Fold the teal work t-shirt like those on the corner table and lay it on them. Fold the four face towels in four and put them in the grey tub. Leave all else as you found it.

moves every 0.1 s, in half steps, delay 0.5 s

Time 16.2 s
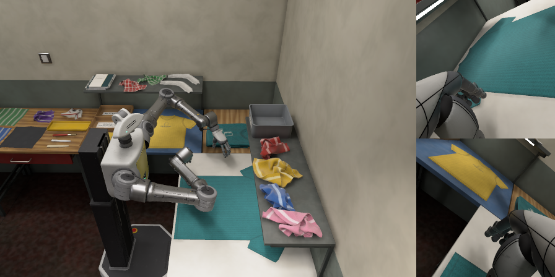C537 R463842621500600500501500600104t509490633i525612635m507613635r489613631e495793512 L518840660500600500430500572104t509510633i525388635m506387635r489387631e427772722

R496516500t501509500i500491500m500491500r500491500 L547524487502486500500t501491500i500509500m500509500r500509500
R496516500t502510500i500491499m500490500r500490500 L547522489502486498500t502490500i500509499m500510500r500510500
R494514500t502510500i500491499m500489500r500490500 L545522489500484498500t502491500i500509499m500511500r500510500
R494514500500500500500t502510500i500491500m500489500r500490500 L545520487500484498500t502491500i500509500m500511500r500510500
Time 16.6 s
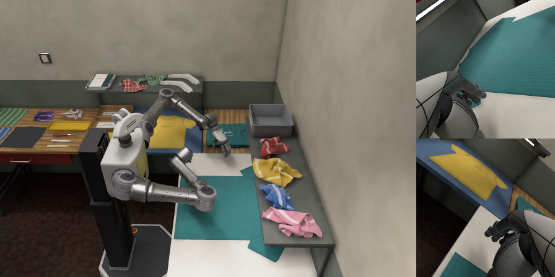C537 R463842621500600500501500600104t509490633i525612635m507613635r489613631e495793512 L519840660500600500430500571104t509510633i525388635m506387635r489387631e427772722

R496514500t502510500i500490500m500490500r500490500 L545520489502486498500t502490500i500510500m500510500r500510500
R496514498t502510500i500489500m500490500r500489500 L547522489502486498500t502489500i500511500m500510500r500511500
R496514498t502510500i500489500m500490500r500489500 L547524489502484498500t502490500i500511500m500510500r500511500
R496514500t500507500i500496500m500498500r500494500 L547522487502484498500t501497500i500505500m500505500r500505500
